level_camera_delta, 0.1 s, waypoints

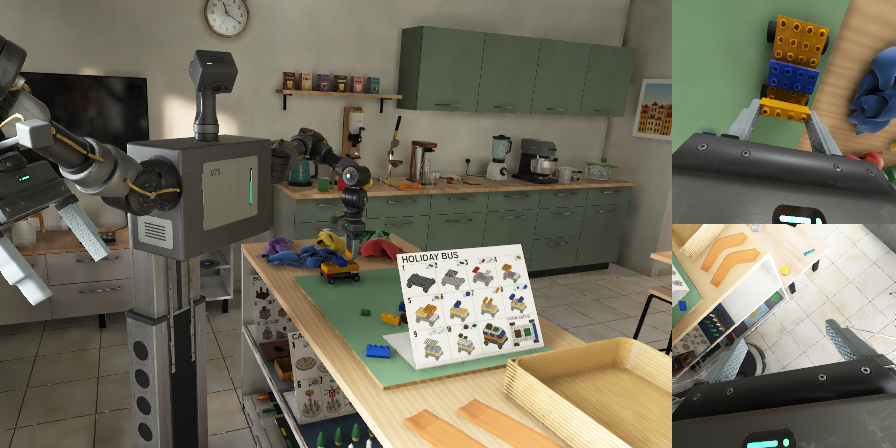R -294 212 547, 56 83 0, -8 6 -100, 110. L 86 585 1802, 1 100 0, -33 0 94, 62. Base. Camera 702, 1 26 97, 100 -5 0

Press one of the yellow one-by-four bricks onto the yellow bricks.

R501500499 L491500498500500500490 B500500500
